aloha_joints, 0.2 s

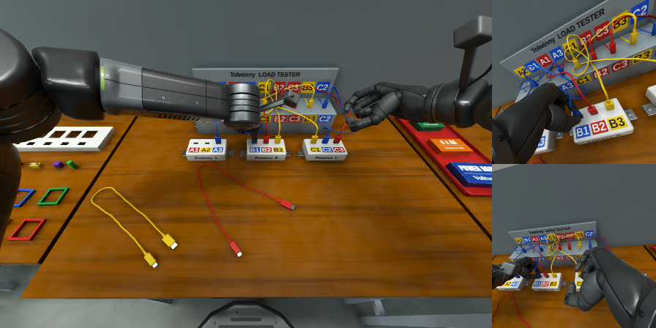R joints 137 74 -109 120 86 -43 81, 532 -214 190, 16 69 -70, 97 -23 0, 15, tips 17 26 106, 17 68 108, 7 43 74, -10 40 66, -22 39 60. L joints 126 12 -116 91 67 -60 105, 618 -26 61, 10 -19 -98, -98 -18 -7, 0, tips 14 -39 124, 16 -56 126, 7 -45 63, -10 -43 56, -22 -42 51. Torso joints 139. Base. Head 0 36. Camera 195 -2 428, 65 0 -76, 0 -100 0
[2.191, 0.205, -2.020, 1.593, 1.164, -1.047, 1.828, 0.00, 0.014, -0.039, 0.124, 0.016, -0.056, 0.126, 0.007, -0.045, 0.063, -0.010, -0.043, 0.056, -0.022, -0.042, 0.051, 2.388, 1.292, -1.908, 2.092, 1.500, -0.755, 1.416, 0.16, 0.017, 0.026, 0.106, 0.017, 0.068, 0.108, 0.007, 0.043, 0.074, -0.010, 0.040, 0.066, -0.022, 0.039, 0.060, 0.139, 0.000, 0.000, 0.000, 0.000, 0.627]

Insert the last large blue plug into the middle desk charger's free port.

[2.173, 0.199, -2.031, 1.590, 1.151, -1.043, 1.837, 0.00, 0.019, -0.068, 0.111, 0.022, -0.026, 0.111, 0.007, -0.045, 0.063, -0.010, -0.043, 0.056, -0.021, -0.041, 0.051, 2.389, 1.290, -1.907, 2.088, 1.503, -0.756, 1.413, 0.16, 0.017, 0.026, 0.106, 0.017, 0.068, 0.108, 0.007, 0.044, 0.073, -0.010, 0.040, 0.066, -0.021, 0.039, 0.060, 0.138, 0.000, 0.000, 0.000, -0.003, 0.627]
